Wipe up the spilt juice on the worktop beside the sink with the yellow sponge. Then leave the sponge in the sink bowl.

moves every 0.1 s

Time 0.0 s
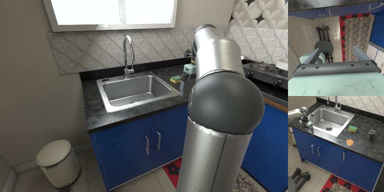C531 R556571379499600500591500542110e531528293

hold
B504500500
B513500500
B525500500
B537500500
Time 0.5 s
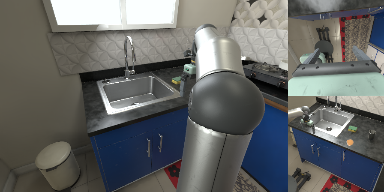C530 R556571379499600501591500541110e532528292

B548500501
B555500501
B560501500
B562501500
B562500501
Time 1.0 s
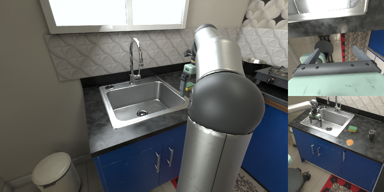C531 R556571379499600500591500542110e533528290

B559500501
B552500500
B544500500
B532500500
hold
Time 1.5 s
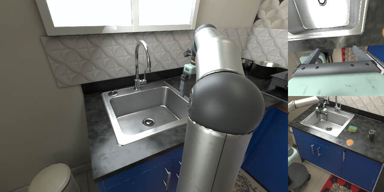C531 R556572379500600500591500541110e532528292

hold
hold
hold
hold
hold
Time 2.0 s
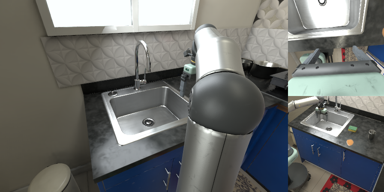C531 R556571379499600500591500541110e531528293

R507503515503508497500
R514506531506516495500
R518508542508522493500
R521508546510526492500
R525510551513527492500
